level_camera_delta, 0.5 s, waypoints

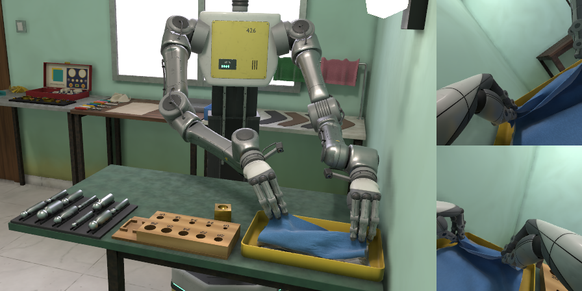R 162 436 946, 38 81 -45, -12 -43 -89, 0, tips 17 43 136, 25 54 136, 6 54 137, -11 52 131. L 332 461 879, -11 85 -51, 18 52 84, 0, tips 17 -41 135, 26 -53 135, 7 -53 136, -11 -51 132. Base. Camera 1303, 1 28 96, 100 -2 0

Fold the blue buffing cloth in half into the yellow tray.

R512528539502495504500t502519493i497490496m500493496r500501501 L507518525499500500501t502480493i497508497m499507497r500499500 B500500500
